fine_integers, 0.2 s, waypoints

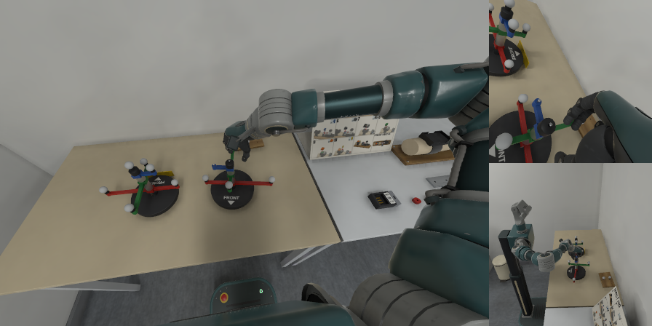R 477 -42 231, 0 0 -100, 80 60 0, 38, tips 15 20 125, 24 73 125, 7 73 125, -10 41 66, -21 39 59. Base. Head -8 52. Camera 128 -14 631, 61 -8 -79, -14 -99 0
47724,-4218,23051,14034,28052,-36,3802,1472,2021,12455,2368,7326,12514,661,7320,12487,-985,4062,6592,-2137,3888,5949,0,0,0,-1395,9073

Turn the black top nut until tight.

47811,-1777,22921,11764,29109,40,3775,1482,2024,12457,2364,7250,12510,657,7260,12482,-990,4054,6564,-2116,3889,5952,0,0,3,-1383,9071
